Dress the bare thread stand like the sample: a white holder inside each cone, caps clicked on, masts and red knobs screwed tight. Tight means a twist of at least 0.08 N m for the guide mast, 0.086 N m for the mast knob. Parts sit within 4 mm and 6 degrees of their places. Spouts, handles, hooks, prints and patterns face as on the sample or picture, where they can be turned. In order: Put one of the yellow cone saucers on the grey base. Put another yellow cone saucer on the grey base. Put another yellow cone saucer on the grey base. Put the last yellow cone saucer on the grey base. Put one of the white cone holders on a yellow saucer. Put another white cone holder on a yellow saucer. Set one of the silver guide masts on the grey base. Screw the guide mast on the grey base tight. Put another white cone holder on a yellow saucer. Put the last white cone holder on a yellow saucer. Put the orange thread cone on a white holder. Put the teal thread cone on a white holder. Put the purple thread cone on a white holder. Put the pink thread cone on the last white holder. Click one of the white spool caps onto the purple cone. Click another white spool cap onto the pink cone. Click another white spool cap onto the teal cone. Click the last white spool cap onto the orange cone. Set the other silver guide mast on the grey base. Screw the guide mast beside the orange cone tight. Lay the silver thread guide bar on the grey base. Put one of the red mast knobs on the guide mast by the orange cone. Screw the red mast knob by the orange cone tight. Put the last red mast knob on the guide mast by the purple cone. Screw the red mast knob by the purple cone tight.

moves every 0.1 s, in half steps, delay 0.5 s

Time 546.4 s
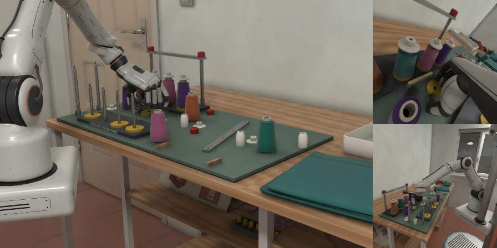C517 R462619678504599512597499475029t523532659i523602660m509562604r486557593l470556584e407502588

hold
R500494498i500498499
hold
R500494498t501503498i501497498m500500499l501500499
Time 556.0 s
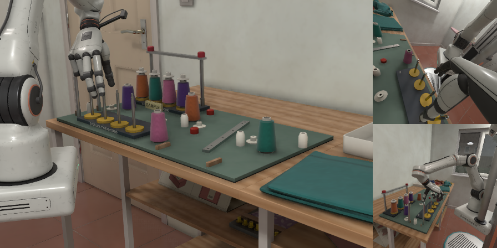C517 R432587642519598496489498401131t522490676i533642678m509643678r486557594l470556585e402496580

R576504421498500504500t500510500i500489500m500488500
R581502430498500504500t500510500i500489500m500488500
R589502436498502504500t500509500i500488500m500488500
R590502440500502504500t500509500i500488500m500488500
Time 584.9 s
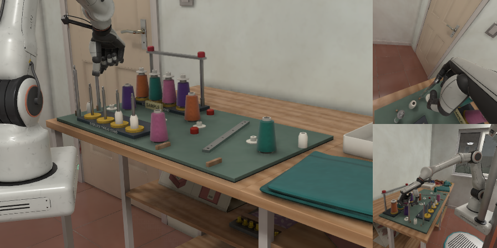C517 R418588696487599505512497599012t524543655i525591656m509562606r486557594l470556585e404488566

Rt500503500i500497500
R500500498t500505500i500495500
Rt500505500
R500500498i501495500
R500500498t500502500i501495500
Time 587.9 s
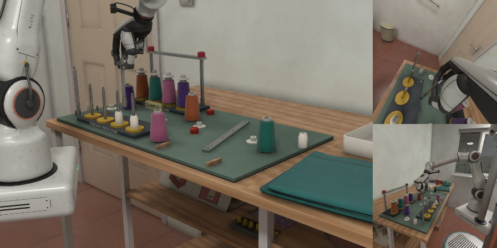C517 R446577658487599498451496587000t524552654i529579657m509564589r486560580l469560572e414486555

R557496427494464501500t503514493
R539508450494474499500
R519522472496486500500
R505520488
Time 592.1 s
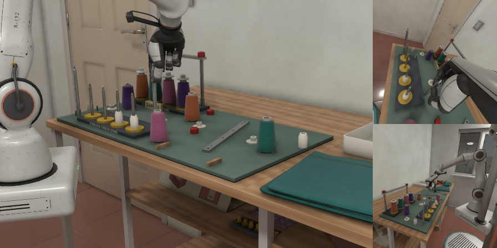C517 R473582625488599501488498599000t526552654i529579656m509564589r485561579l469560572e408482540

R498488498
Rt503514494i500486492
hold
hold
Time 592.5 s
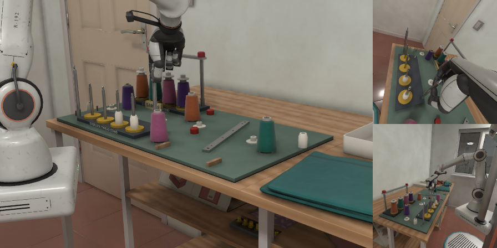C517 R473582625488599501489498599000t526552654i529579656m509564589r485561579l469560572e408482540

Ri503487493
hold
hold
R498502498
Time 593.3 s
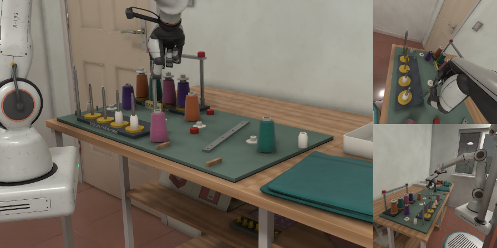C517 R473580625488599501489498599000t527551654i527579656m509564589r485561579l469560572e408482540

R500506498500500500500
hold
hold
hold
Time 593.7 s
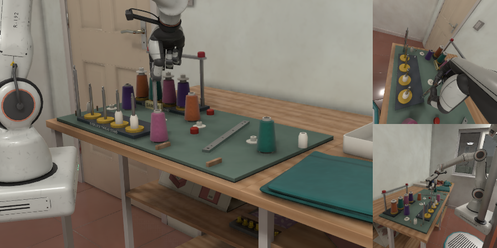C517 R473581625489599500488499599000t527551654i528579656m509564589r485561579l469560572e408482540

hold
R498502496500502500500
R498502496500516500500
R500502496500530500500
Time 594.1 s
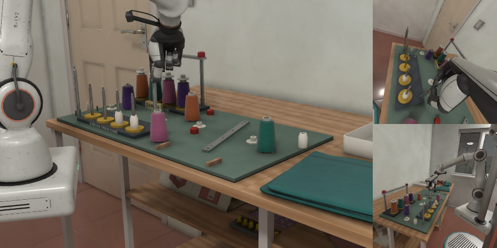C517 R473582625489599500489499599000t528552654i528579656m509564589r485561579l469560572e408482540

R499502494500536500500
R499500494500538500500
R498500496500538498500
R498502496500536498500
R496502496500536500500
R498502496500536500500
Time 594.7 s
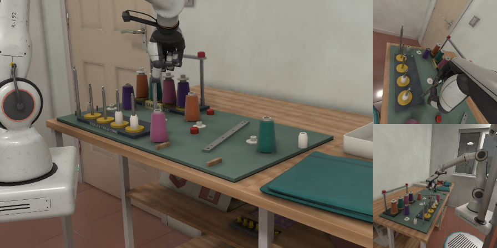C517 R473582625489599501500499600000t527552654i528579656m509564589r485561579l469560572e405482538

R498502496500538498500
R496502496498538498500
R496502496498536498500
R498502496500536498500
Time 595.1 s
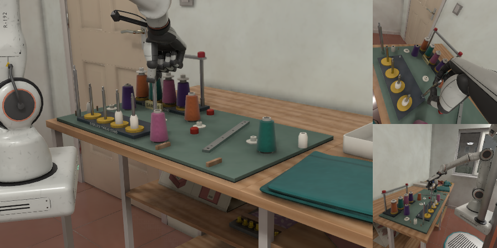C517 R473582625489599504528499596000t527552654i528579656m509564589r485561579l469560572e397481533

R498502496500532500500
R496504498500528500500
R498504498t501514494i501486492
R498504498498506498500
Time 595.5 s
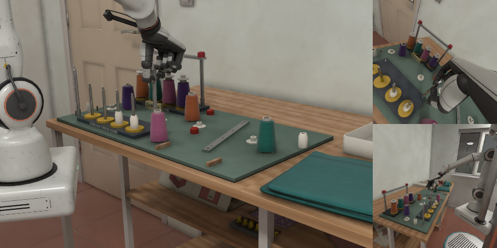C517 R473582624491599506553499585000t527552654i528579656m509564589r485561579l469560572e391481528

hold
hold
R500498496
R500492496
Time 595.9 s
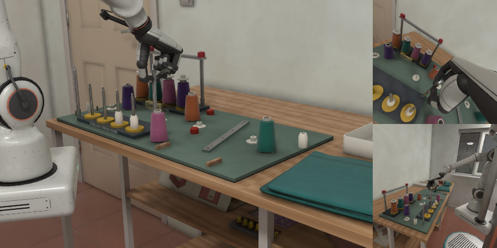C517 R473582624493599509572499569000t527552654i528579656m509564589r485561579l469560572e388481524

R500486498
R500484500
hold
R500494498
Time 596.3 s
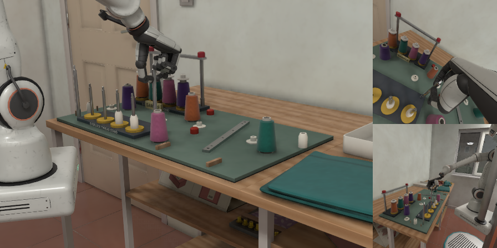C517 R473582624494599509574498567000t527551654i526579656m509564589r485561579l469560572e388481524

hold
hold
hold
R500502498
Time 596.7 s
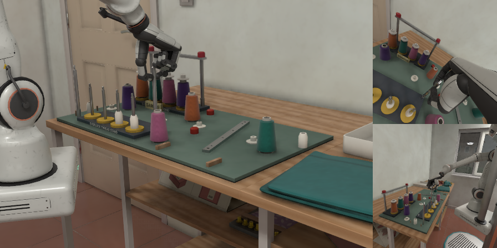C517 R473580624494599509574499567000t527551654i526579656m509564589r485561579l469560572e387482523

R498506498t500514494i503487493
R498508498502500500500
R500506498
R500506498
R500506498
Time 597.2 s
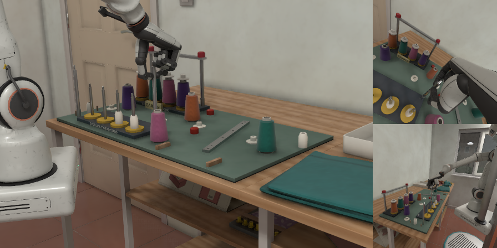C517 R473580624494599509574499567000t527551654i526579656m509564589r485561579l469560572e387482523

R498504498
hold
hold
hold
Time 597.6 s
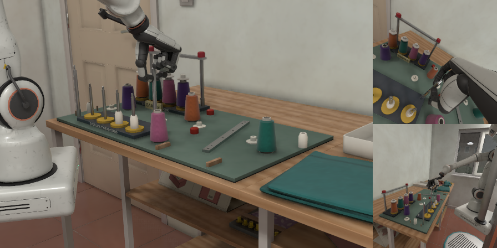C517 R473581624494599509574498568000t526552654i528579656m509564589r485561579l469560572e387482523

hold
R500502498500502500500
R498502496500512500500
R496502496498524500500
R496502496498532500500
R498502498500536500500
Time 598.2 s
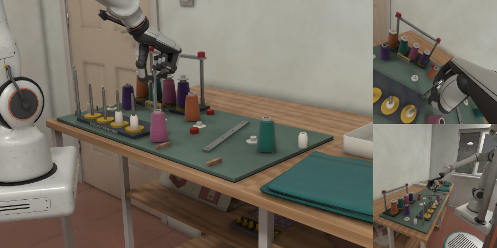C517 R473582624494599510574498567000t525552654i528579656m509564589r485561579l469560572e387481524

R498504498500536500500
R498504496498536500500
R498502496498538500500
R498502498498538500500
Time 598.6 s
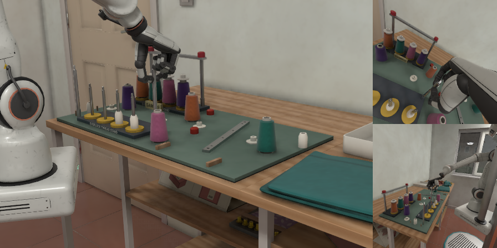C517 R473582624495599510579498561000t525552654i528579656m509564589r485561579l469560572e387482523

R498504498498538500500
R498504498498538500500
R498502498498538500500
R498502498498536500500
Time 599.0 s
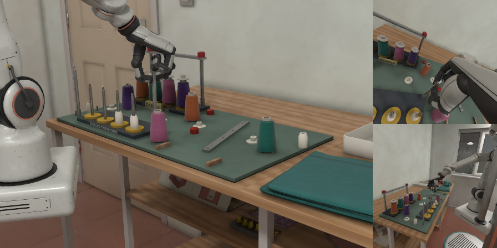C517 R472582624497599511593498538000t525552654i528579656m509564589r485561579l469560572e388482522

R498504498498534500500
R498504498498532500500
R498504498500522500500
R500504498500510500500
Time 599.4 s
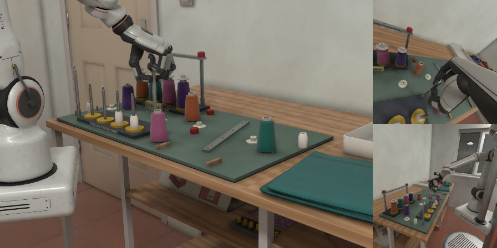C517 R472582623501599511599498510000t525552654i528579656m509564589r485561579l469560572e391481524

hold
hold
R500502496
R500498496
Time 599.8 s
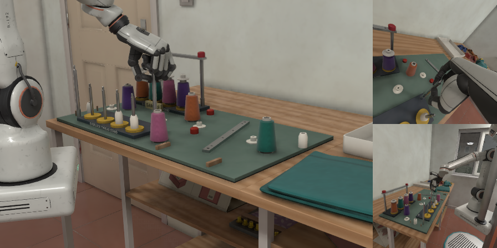C517 R472582623504599510599498484000t525552654i528579656m509564589r485561579l469560572e394481530

R500492498
R500486498
R500484498
R500488498
Rt503514494i501486492
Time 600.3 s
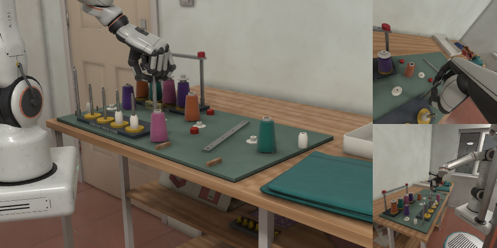C517 R472582623505599510598498480000t525552654i528579656m509564589r485561579l469560572e395481531

hold
hold
hold
R500502498502500498500
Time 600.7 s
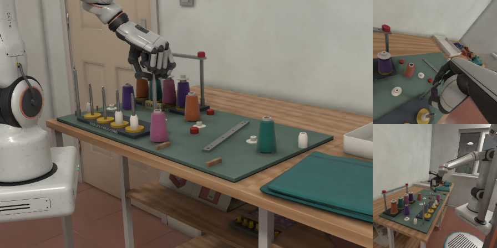C517 R472580623505599510598498480000t525552654i528579656m509564589r485561579l469560572e395481530

R500506498504500496500
R500508498
R500506498
R500506498
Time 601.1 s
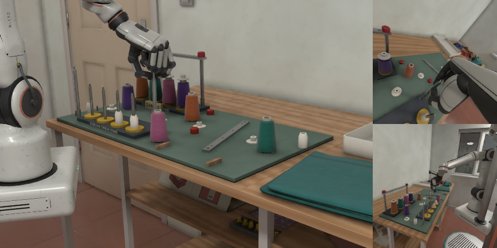C517 R472579623505599510598498480000t526552655i526579656m509564589r485561579l469560572e395481530

R500506498
R500504498
hold
hold
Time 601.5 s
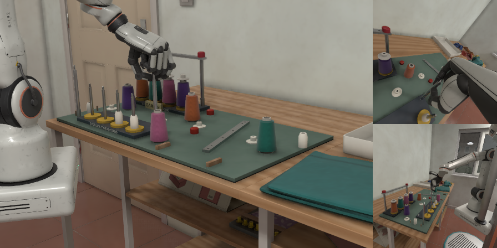C517 R472581624506599512598496480000t526552655i526579656m509564589r485561579l469560572e395481530

hold
R500504498500508498500t502511495i502489494
R498508498500520498500t502510496i502490495
R496508498500544500500t501509496i502491495
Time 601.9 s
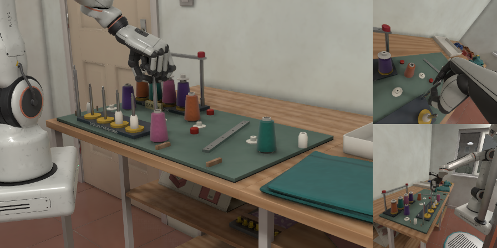C517 R472582624506599512598496480000t526552655i526579656m509564589r485561579l469560572e395481531

R496502500500570500500t501508497i502492496
R496500502500588500500t500507497
R496500502500596502500i501493496
R498500504500600502500
R498500504498602502500t501507497
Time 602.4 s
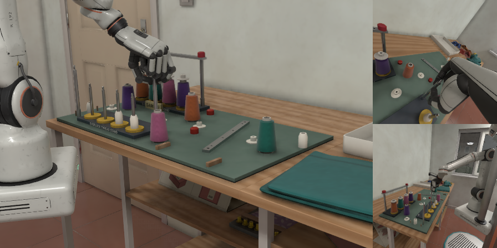C517 R472584624508599511596496473000t526551655i526579656m509564589r485561579l469560572e396481533

R498500504498602502500
R500500504500602502500i501493496
R502500504502602502500
R502500504502600502500t501506497
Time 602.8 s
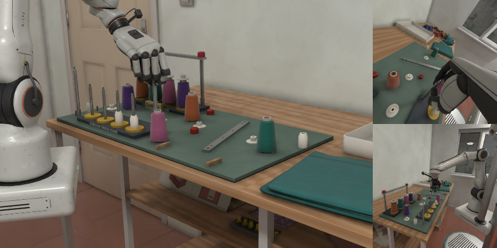C517 R472584624514599506564496423000t525551655i527579657m509564589r485561579l469560572e403484552

R504500504502600502500
R504500504502598502500
R504500502502584502500
R504500500502566502500
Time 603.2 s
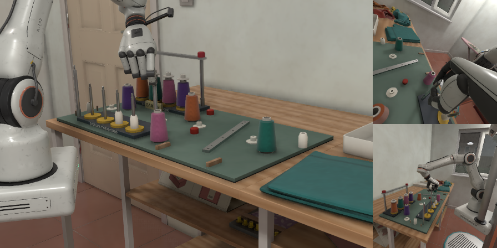C517 R471584624514599494492496400000t525551655i526579657m509564589r485561579l469560572e415493572

R504498500502550500500
R502498500502536500500
R502498498504522500500
R502498498504510500500
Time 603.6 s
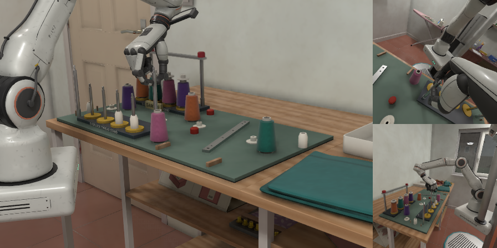C517 R471584625507599486426496433000t526551654i526580656m509564589r485561579l469560572e428502578

hold
hold
hold
R500500498t500503499i501496498
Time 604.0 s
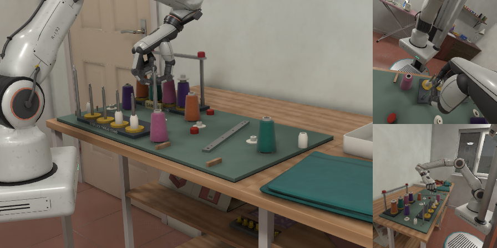C517 R471584625501599484405496468000t526551654i526580656m509564589r485561579l469560572e433502575

Rt500499500i500499500
R500500498500496500500i500501500
R500498498502488500500t500498500i500502500
R498494496506460501500t500498500i500502500
R495490493510434501500t500497500i500502500
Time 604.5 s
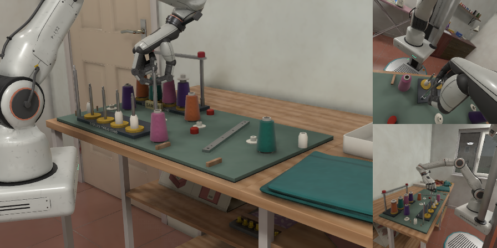C517 R471584625500599486404496473000t526551654i526580656m509564589r485561579l469560572e434502574

R493486493510418503500t500499500
R495486491510412505500i500502500m500500502r500499501l500499501
R497486492507410507500t499501500m500499508r500498506l501497504
R499486492505410507500m500497510r500498505l501497508
R499490494502410504500t499500500m500498510r500498508l501499505
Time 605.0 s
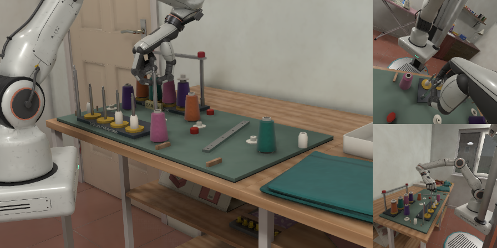C517 R472584625502599488408497460003t526549655i526583657m509564589r485561579l469560572e432501575

R499496494500410502500m500500507r500500505l500500502
R499498494498412500500m500500503r500501505l501500502
R501496494498412498500m500501503r500500503
R501496494500410498500l501500502
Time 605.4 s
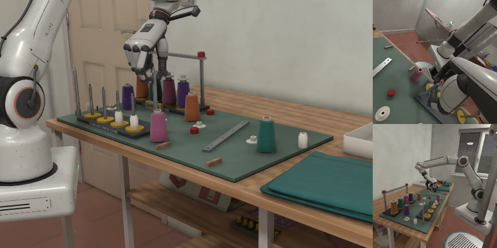C517 R471581625502600498450499414005t526548655i526585657m509563592r486560581l469558574e424497574

R501496494500410498500r500499502l500500502
R500496496500412498500r500499502l500500502
R502498496500412498500l500500502
R502498496500410500500r500499501l501499502
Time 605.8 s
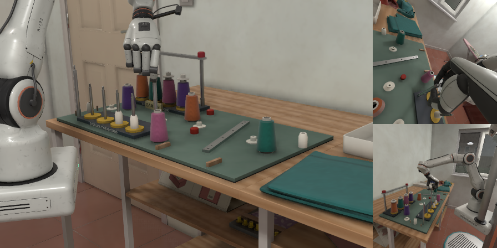C517 R471581624499600500514500401004t525548655i526585657m509561603r486559589l469557579e414491568

R502496496500410500500
R502496498502410498500
R502498498504412498500
R502496498504422498500
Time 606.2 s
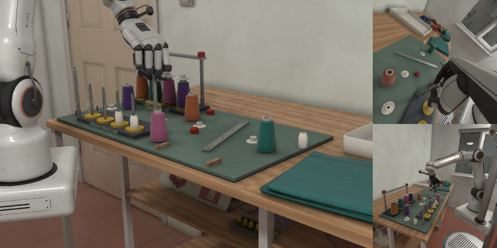C517 R471580624500600499572500431004t525548655i526585657m509562605r486558592l469557582e404484553

R502496498502430498500
R500498498502440500500
R500498498504450500500
R502496498504458498500
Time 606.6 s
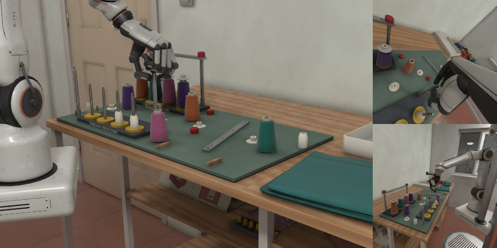C517 R472581623499600498600501491004t525548655i526585657m509562605r486557594l470556584e397481535

R502498498502460498500
R502498498502462500500
R502498498502462500500
R502498498502462500500
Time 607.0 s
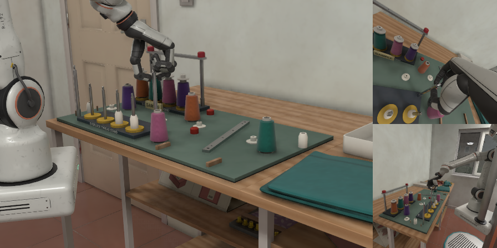C517 R472581624500600498590501543004t525548655i526585657m509562605r486557594l470556584e391481525

R502498500502462500500
R502498500502462502500
R502498498502462502500
R502500498502458500500
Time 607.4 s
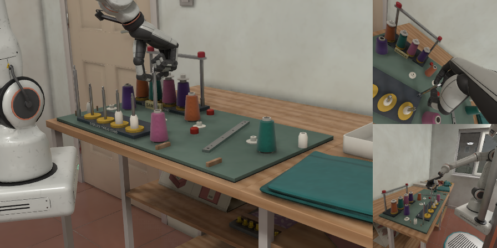C517 R473581624500600498573501569004t525548655i526585657m509562605r486557594l470556584e389481524

R500498500502454500500
R500498502502452502500
R500498502502446502500
R500500500500436502500
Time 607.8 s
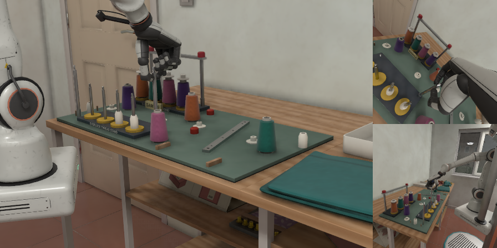C517 R473581624501600499550501586004t525548655i526585657m509562605r486557594l470556584e390481526

R500500500500428502500
R498500502500420502500
R498502500498416502500
R498502500498414504500
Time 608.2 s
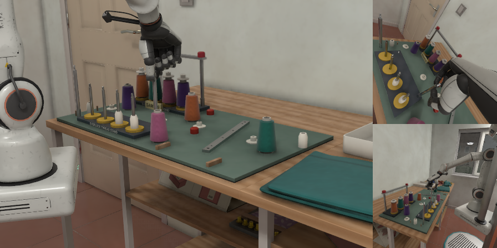C517 R473580625501600499519500598004t525548655i526585657m509562605r486557594l470556584e395481531

R496500500498414504500
R496500500498426504500
R496500498498442504500
R498500498496456502500
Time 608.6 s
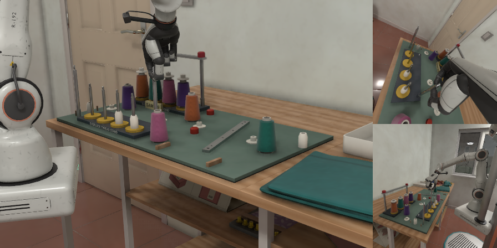C517 R473580625502600500466500594004t525548655i526585657m509562605r486557594l470556584e408482540

R498500498496466502500
R496500498496480502500
R498500496498492500500
hold
